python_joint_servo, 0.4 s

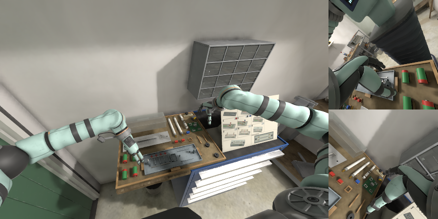R joints 37 83 -32 120 85 -79 71, 449 -337 1188, 0 0 -100, 100 0 0, 81, tips 13 -10 103, 20 89 104, 5 90 105. L joints 69 39 -72 91 142 -92 -56, 367 48 1090, 0 -1 -100, 78 62 -1, 60, tips 13 -3 104, 20 -75 105, 5 -75 105. Torso joints 435. Base. Head -14 38. Camera 78 -22 1580, 76 -19 -62, -24 -97 0
right.servo_j([0.641, 1.457, -0.566, 2.090, 1.482, -1.380, 1.238])
right.gripper.move(0.081)
right.move_thumb(0.013, -0.010, 0.103)
right.move_index(0.020, 0.089, 0.104)
right.move_middle(0.005, 0.090, 0.105)
left.servo_j([1.204, 0.676, -1.257, 1.591, 2.479, -1.599, -0.972])
left.gripper.move(0.060)
left.move_thumb(0.013, -0.003, 0.104)
left.move_index(0.020, -0.075, 0.105)
left.move_middle(0.005, -0.075, 0.105)
torso.move(0.435)
base.move(0.000, 0.000, 0.000)
head.move(-0.247, 0.664)

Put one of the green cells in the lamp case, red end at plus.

right.servo_j([0.641, 1.458, -0.566, 2.091, 1.482, -1.380, 1.239])
left.servo_j([1.213, 0.535, -1.331, 1.481, 2.567, -1.929, -1.250])
left.move_thumb(0.013, -0.003, 0.105)
left.move_index(0.020, -0.075, 0.106)
left.move_middle(0.005, -0.076, 0.105)
